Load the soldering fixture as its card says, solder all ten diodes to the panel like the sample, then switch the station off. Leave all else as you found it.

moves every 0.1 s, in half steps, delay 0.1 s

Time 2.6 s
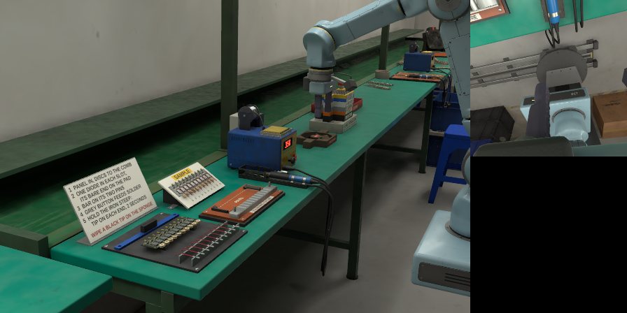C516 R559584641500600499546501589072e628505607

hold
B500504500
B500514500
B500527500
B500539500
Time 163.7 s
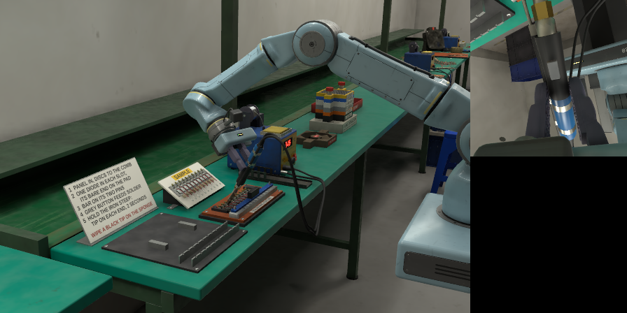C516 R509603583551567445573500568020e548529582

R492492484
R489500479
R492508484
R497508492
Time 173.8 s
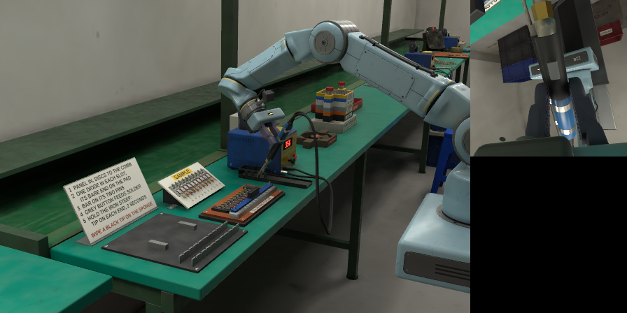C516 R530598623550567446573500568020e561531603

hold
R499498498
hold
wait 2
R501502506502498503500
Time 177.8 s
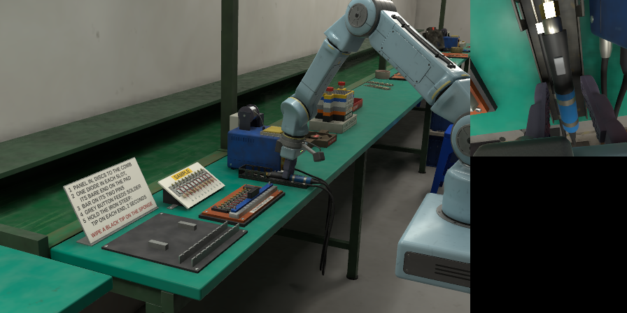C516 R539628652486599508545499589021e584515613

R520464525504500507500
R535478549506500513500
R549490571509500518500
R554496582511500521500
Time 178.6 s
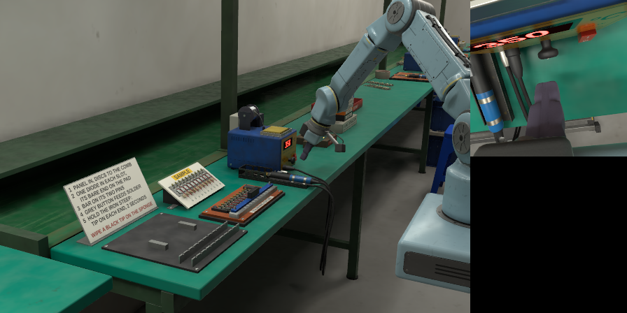C516 R556624681461590520545500589000e615520630

R513522546506500513500
R502524522503500505500
R497516507
R499506503
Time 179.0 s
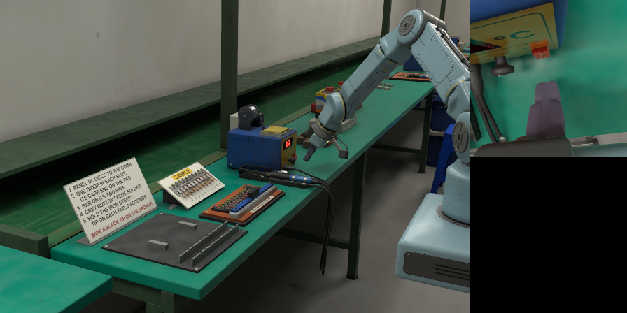C516 R558628688456587523545499589000e621527634

hold
hold
hold
R489504505
R478506509
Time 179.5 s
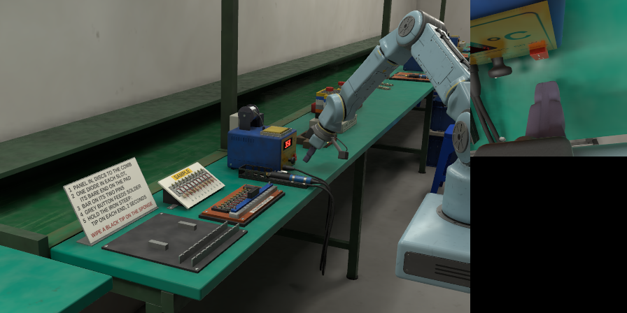C516 R558628688456587523545499589000e620528635

R474506511
R480504510
R486502508
R487500506501498502500
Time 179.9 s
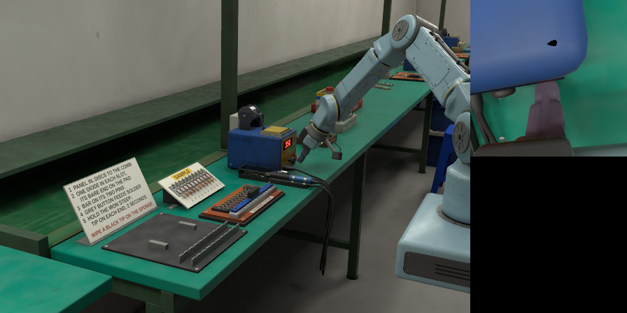C516 R553629691456587523545500589000e616530635

R492498505
hold
hold
R508494495
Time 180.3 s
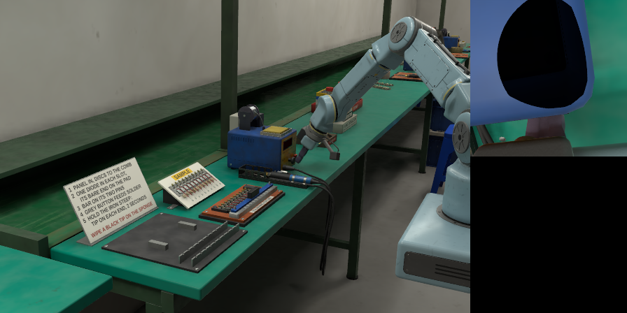C516 R552630691456587522545500589000e616532636

R521486489500500500540
R530470484500500500540
R529450479500500500540
R529430475500500500540
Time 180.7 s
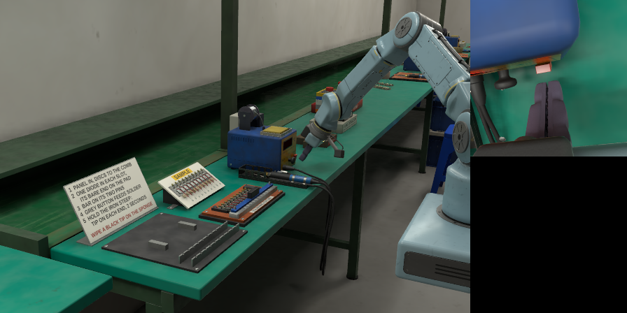C516 R557625689456587523545499589011e621524633

R526422474498500501540
R521438480498500501540
R511462488
R504484495500500500500
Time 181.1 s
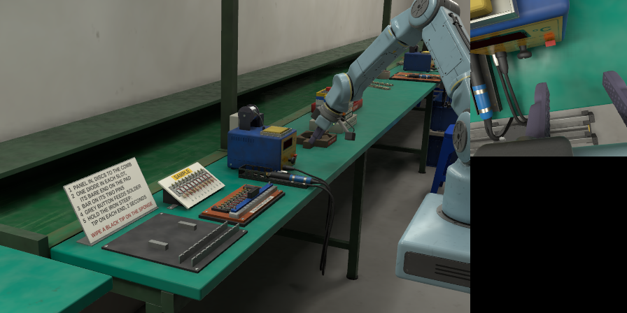C516 R562611684455587523545500589068e626513627

hold
hold
hold
hold
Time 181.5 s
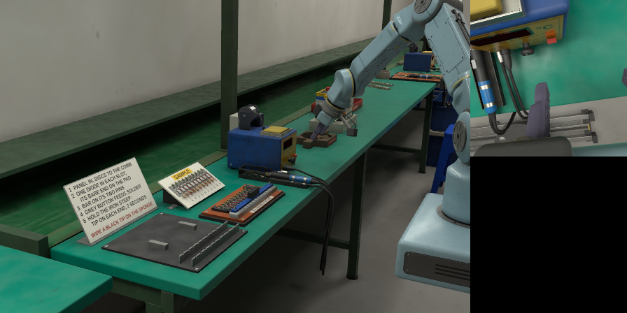C516 R562609683455587523545500589072e627513626

hold
hold
hold
hold
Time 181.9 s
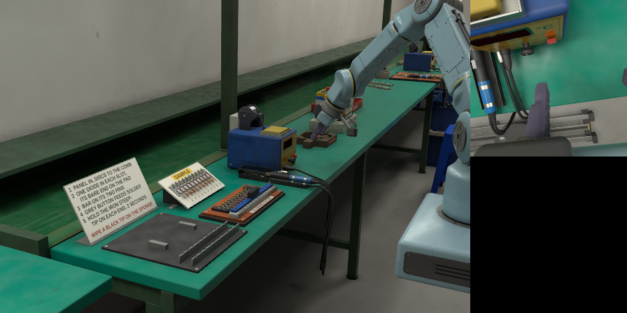C516 R562609683455587523545500589072e627513626

hold
hold
hold
hold
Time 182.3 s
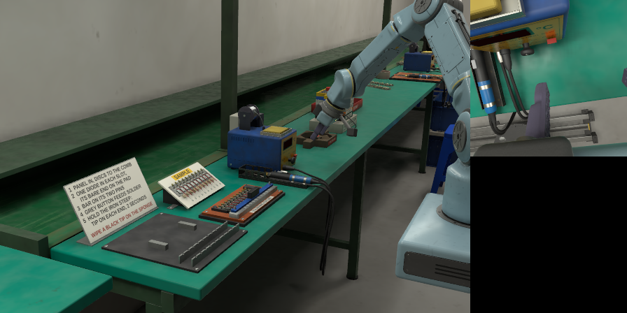C516 R562609683455587523545500589072e627513626

done
